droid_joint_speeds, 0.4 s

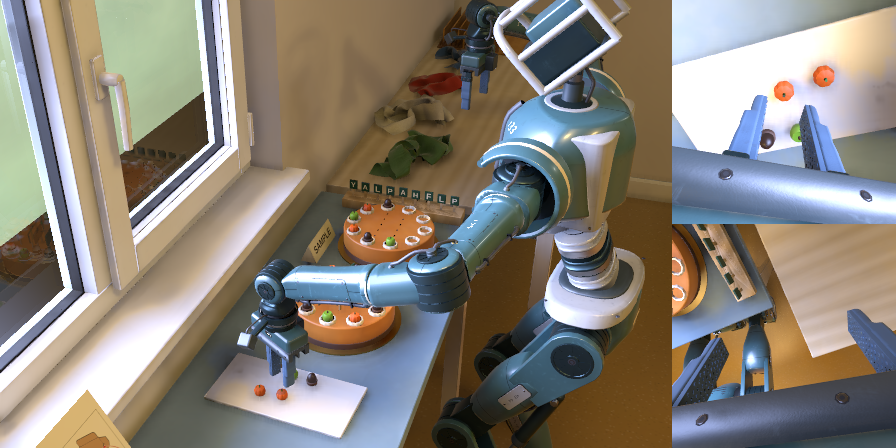R joints 117 75 -91 121 -70 108 -130, 339 -319 304, 0 0 -100, 0 -100 0, 110. L joints 91 90 -108 91 -90 73 -109, 355 557 66, 0 0 -100, 94 -34 0, 31. Torso joints 372. Base. Camera -308 1497 1070, 43 -74 -51, -87 -50 -1

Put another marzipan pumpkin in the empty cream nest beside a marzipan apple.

[0.00, 0.00, 0.00, 0.00, 0.00, 0.00, 0.00, 0.00, -0.03, -0.01, -0.02, -0.02, 0.01, -0.05, -0.01, 0.71, 0.000, 0.000, 0.000, 0.000]
